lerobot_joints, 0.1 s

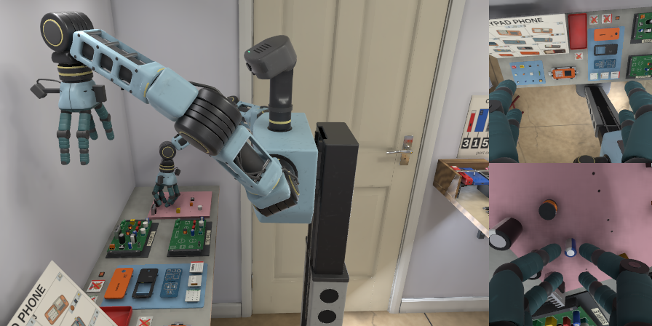R joints 90 62 -120 85 103 -53 -142, 498 -352 27, 7 18 -98, -93 37 0, 18, tips 18 -17 131, 19 17 131, -19 17 131, -19 -17 131. L joints 154 34 -130 63 -47 115 -70, 454 296 534, 0 0 -100, 0 -100 0, 112, tips 19 66 131, 19 -66 131, -19 -66 131, -19 66 131. Torso joints 776. Base. Camera 103 998 813, 4 -91 -41, -100 -5 0
{"right_j1.pos": 90.5, "right_j2.pos": 61.9, "right_j3.pos": -119.6, "right_j4.pos": 84.9, "right_j5.pos": 103.1, "right_j6.pos": -53.3, "right_j7.pos": -142.0, "right_grip.pos": 16, "right_thumb_x.pos": 18.5, "right_thumb_y.pos": -17.4, "right_thumb_z.pos": 131.2, "right_index_x.pos": 18.6, "right_index_y.pos": 17.0, "right_index_z.pos": 131.0, "right_middle_x.pos": -18.6, "right_middle_y.pos": 17.1, "right_middle_z.pos": 131.0, "right_ring_x.pos": -18.6, "right_ring_y.pos": -16.8, "right_ring_z.pos": 131.0, "left_j1.pos": 153.7, "left_j2.pos": 33.7, "left_j3.pos": -130.2, "left_j4.pos": 62.9, "left_j5.pos": -46.6, "left_j6.pos": 114.9, "left_j7.pos": -69.7, "left_grip.pos": 100, "left_thumb_x.pos": 18.6, "left_thumb_y.pos": 66.1, "left_thumb_z.pos": 131.0, "left_index_x.pos": 18.6, "left_index_y.pos": -66.1, "left_index_z.pos": 131.0, "left_middle_x.pos": -18.6, "left_middle_y.pos": -66.1, "left_middle_z.pos": 131.0, "left_ring_x.pos": -18.6, "left_ring_y.pos": 66.1, "left_ring_z.pos": 131.0, "t1.pos": 776.5, "forward.pos": 0.0, "left.pos": 0.0, "turn_left.pos": 0.0}

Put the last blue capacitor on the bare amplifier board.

{"right_j1.pos": 90.4, "right_j2.pos": 61.8, "right_j3.pos": -119.6, "right_j4.pos": 84.9, "right_j5.pos": 103.0, "right_j6.pos": -53.1, "right_j7.pos": -141.7, "right_grip.pos": 8, "right_thumb_x.pos": 18.5, "right_thumb_y.pos": -12.4, "right_thumb_z.pos": 131.2, "right_index_x.pos": 18.6, "right_index_y.pos": 12.0, "right_index_z.pos": 131.0, "right_middle_x.pos": -18.6, "right_middle_y.pos": 12.1, "right_middle_z.pos": 131.0, "right_ring_x.pos": -18.6, "right_ring_y.pos": -11.8, "right_ring_z.pos": 131.0, "left_j1.pos": 153.6, "left_j2.pos": 33.7, "left_j3.pos": -130.1, "left_j4.pos": 62.9, "left_j5.pos": -46.6, "left_j6.pos": 114.9, "left_j7.pos": -69.7, "left_grip.pos": 100, "left_thumb_x.pos": 18.6, "left_thumb_y.pos": 66.1, "left_thumb_z.pos": 131.0, "left_index_x.pos": 18.6, "left_index_y.pos": -66.1, "left_index_z.pos": 131.0, "left_middle_x.pos": -18.6, "left_middle_y.pos": -66.1, "left_middle_z.pos": 131.0, "left_ring_x.pos": -18.6, "left_ring_y.pos": 66.1, "left_ring_z.pos": 131.0, "t1.pos": 776.5, "forward.pos": -0.1, "left.pos": 0.1, "turn_left.pos": 0.0}
